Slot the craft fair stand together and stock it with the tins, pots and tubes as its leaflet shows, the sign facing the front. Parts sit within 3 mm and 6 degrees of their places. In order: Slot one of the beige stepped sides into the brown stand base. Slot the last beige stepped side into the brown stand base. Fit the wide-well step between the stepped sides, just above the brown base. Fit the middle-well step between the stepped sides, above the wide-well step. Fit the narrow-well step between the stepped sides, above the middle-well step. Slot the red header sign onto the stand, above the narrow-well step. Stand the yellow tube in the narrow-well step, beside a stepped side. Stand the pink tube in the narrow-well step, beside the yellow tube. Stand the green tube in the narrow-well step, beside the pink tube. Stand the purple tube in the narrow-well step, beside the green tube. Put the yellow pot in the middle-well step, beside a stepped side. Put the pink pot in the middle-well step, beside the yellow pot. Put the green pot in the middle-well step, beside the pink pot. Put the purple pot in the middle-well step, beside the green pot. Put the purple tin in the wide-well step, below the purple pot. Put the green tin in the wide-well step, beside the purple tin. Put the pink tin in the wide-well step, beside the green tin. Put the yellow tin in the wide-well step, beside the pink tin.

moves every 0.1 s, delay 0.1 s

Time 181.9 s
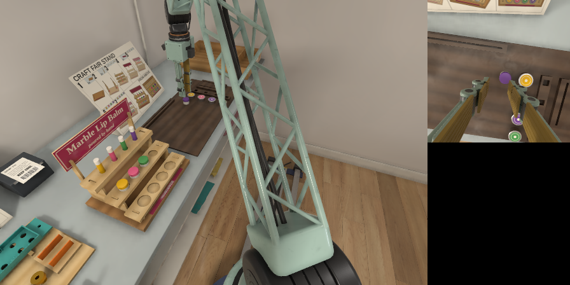C544 R465637486500600498538502593045e497495388 E462544

R498509506
hold
R500500500
hold
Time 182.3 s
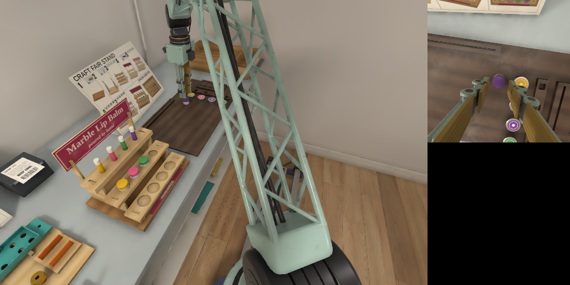C544 R464640489500600499538501593045e496499391 E462544

R500501500
R499505500
R499510500
R499516500
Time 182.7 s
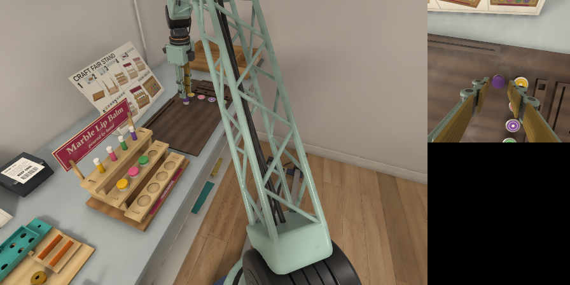C544 R464641489500600500538500593045e496499391 E462544

R499520500
R499518500
R500512500
R500504500
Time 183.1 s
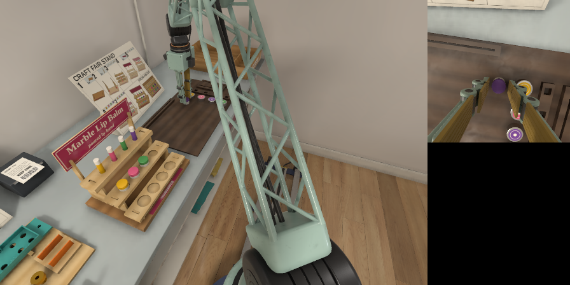C544 R464649489500600500538500593045e495502393 E462544

hold
R500500500
R500499500500500500460
R500500500500500500460
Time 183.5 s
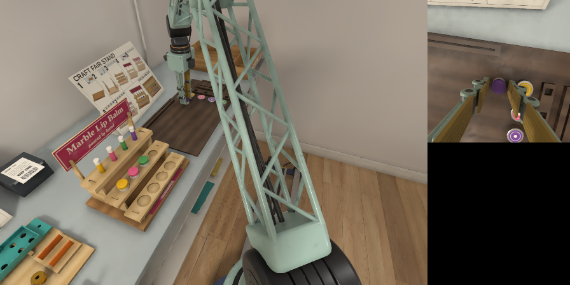C544 R464649489500600500538500593045e495503394 E462544

R500500500500500500460
R500500500500500500467
hold
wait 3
R500494500
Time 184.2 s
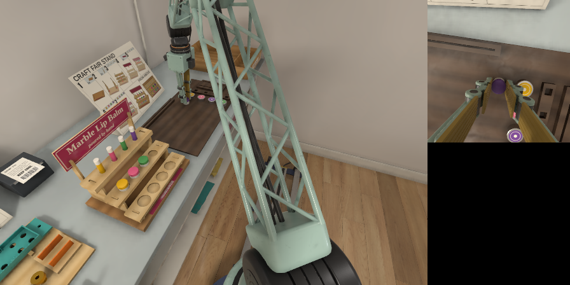C544 R464649489500600500538500593031e495503394 E462544

R501487497
R502478484
R503475469
R503475455
